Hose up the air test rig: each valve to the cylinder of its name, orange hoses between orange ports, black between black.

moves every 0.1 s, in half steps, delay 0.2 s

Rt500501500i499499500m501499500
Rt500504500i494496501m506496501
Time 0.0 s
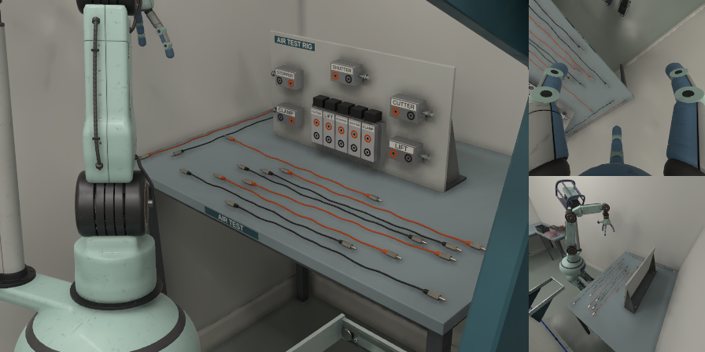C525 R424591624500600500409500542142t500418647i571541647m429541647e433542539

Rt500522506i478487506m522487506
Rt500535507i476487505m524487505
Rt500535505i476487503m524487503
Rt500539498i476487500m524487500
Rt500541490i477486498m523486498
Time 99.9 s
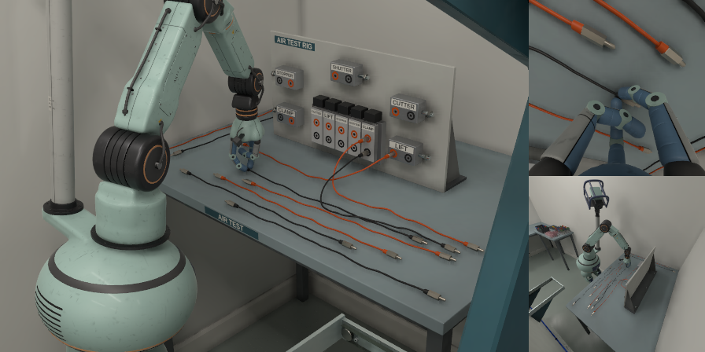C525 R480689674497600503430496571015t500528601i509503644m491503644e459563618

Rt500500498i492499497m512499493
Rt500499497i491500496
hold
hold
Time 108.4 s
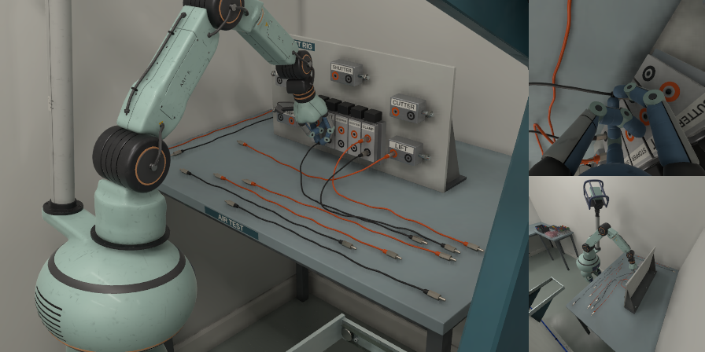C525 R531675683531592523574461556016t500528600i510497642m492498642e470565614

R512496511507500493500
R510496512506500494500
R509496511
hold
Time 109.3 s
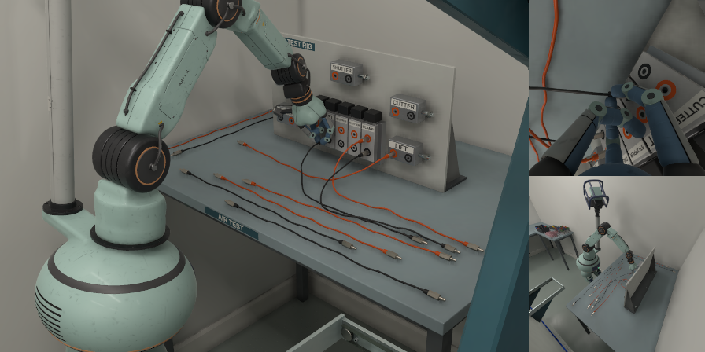C525 R532675684535590527571456554017t500528600i510493641m491495641e469564613

R494500494499500501500
R493500493497500503500
R493500493497500503500
R494500494
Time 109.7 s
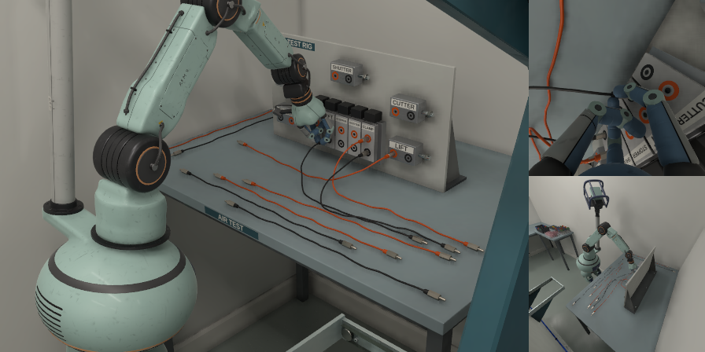C525 R531675683533591525572458555015t500528600i511499643m492501642e469564613

hold
Rt500500502
Rt500500499i489499495
Ri506503500m493504501
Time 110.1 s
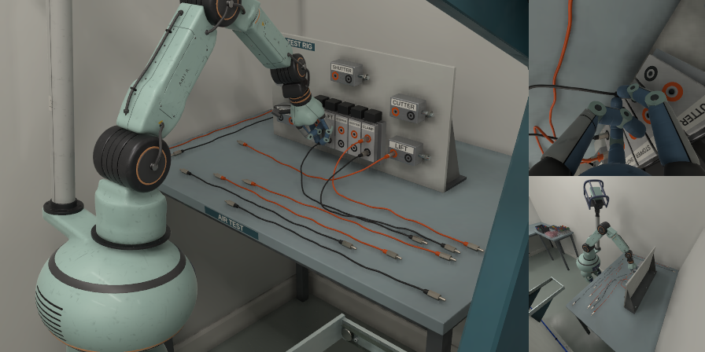C525 R530675682533591525573459555016t500528601i512503645m493504643e469564613

Ri507504499m493504499
Rm493504499
Rt500500501i505504501m491505502
Ri500502502m496503504
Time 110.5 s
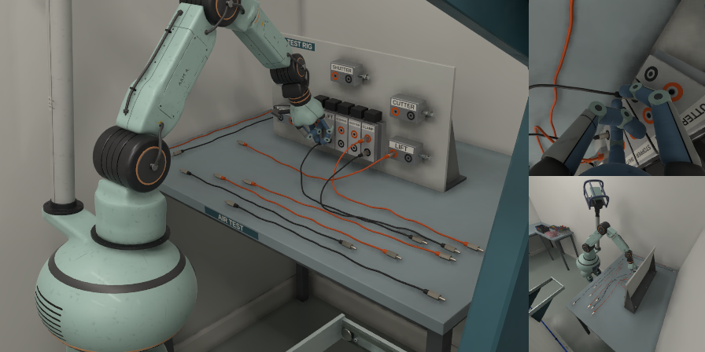C525 R530675682533591525573459555024t500528599i517506644m488507642e468564612

Rt500500502i498502502m499501503
Rt500500502i497501501m501499502
Rm502499501
hold
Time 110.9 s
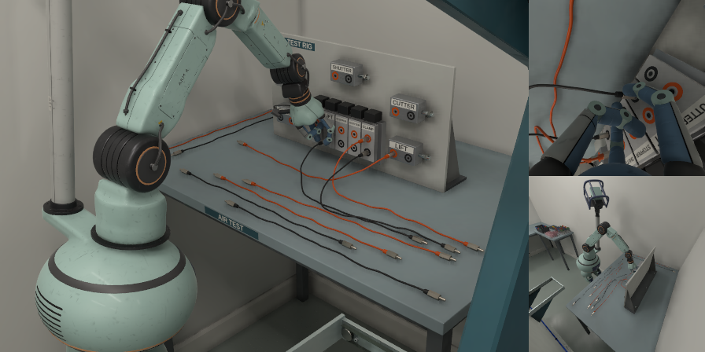C525 R530675682533591525573459555028t500528601i516509646m484509645e469564612

hold
R496504496500492500500
R493508493503486497500
R491508492503484497500
R491508492503486497500
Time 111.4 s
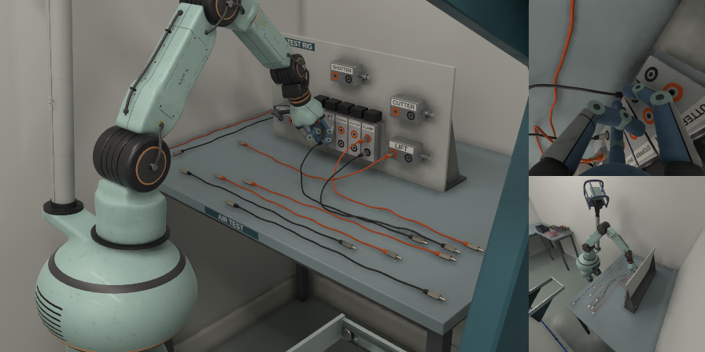C525 R529676681532591526570459558026t500528602i515509646m485509646e468563612

R496506493501492499500
hold
hold
hold
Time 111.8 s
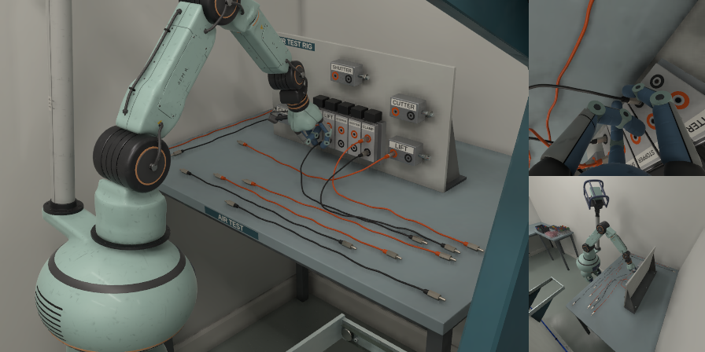C525 R528677680531590530565457563026t500528602i515509646m485509646e468562611

Ri493496500m507496500
Ri487493494m513492493
Ri487493493m514492492
Ri486492491m513492491
Ri486493490
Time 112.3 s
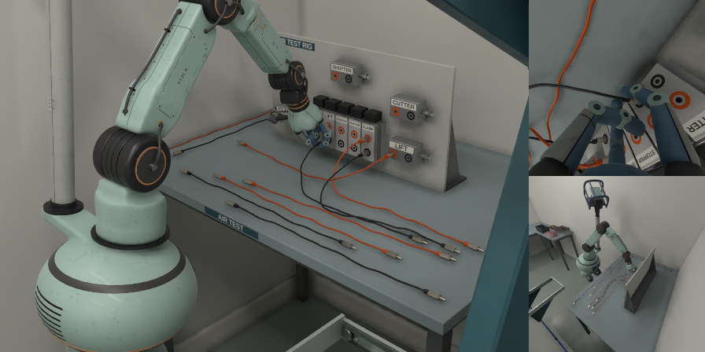C525 R528677680531590530565457563016t500528602i509505644m492505644e469562611

hold
Rt500500498i485495490
Rt500499497i484497490
Ri484498490m511496494
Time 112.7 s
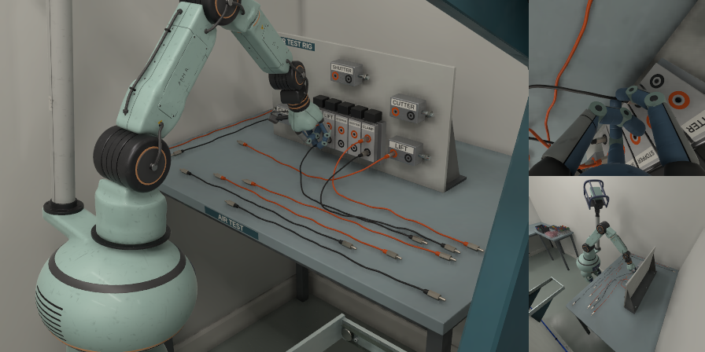C525 R528677680531590530565457563013t500528600i507502643m493502643e469562611

Rt500500499i483499490
Ri483500490
Rt500500501
Rt500500501
R500498503t500500502i483499490
R503496506t500501502
R507498510m514495491
R513498512t500500498
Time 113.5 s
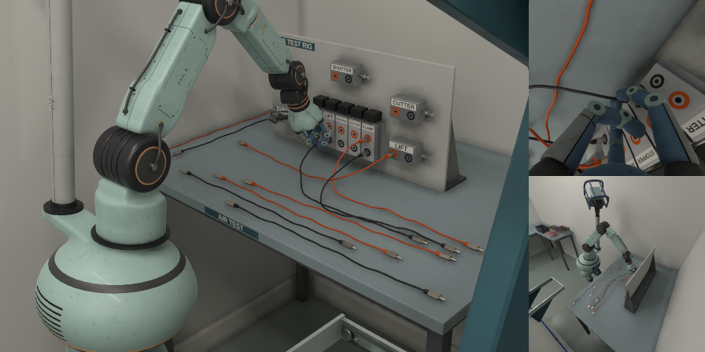C525 R528677680531590530565457563013t500528601i507503643m492502643e469563611

R514500514i484502492m514498493
R516500515501500499500i485505493m513500494
R517500517i486507494m513502495
R519500518i487509495m512504496
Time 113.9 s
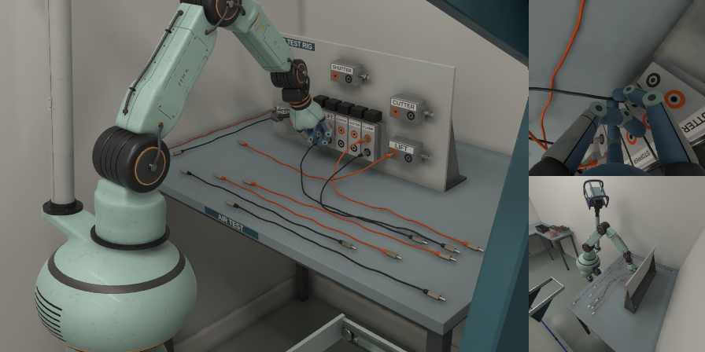C525 R529677682531590530565457563014t500528600i507496640m492496640e470564612

R522500521
R522502521
R517500517
hold
